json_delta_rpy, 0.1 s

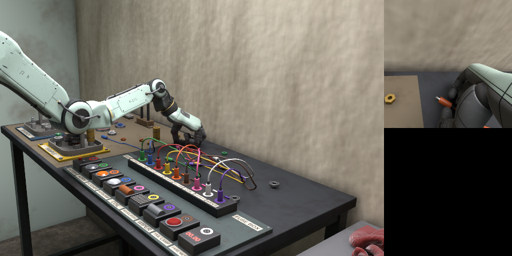R 784 -278 -2, 18 7 -98, 36 -93 0, 11, tips 22 35 128, 24 78 130, 7 53 89, -13 48 79. Base. Camera -566 -829 476, 89 36 -27, 38 -93 2

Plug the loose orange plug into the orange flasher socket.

{"arm": {"grip": 0.09}}
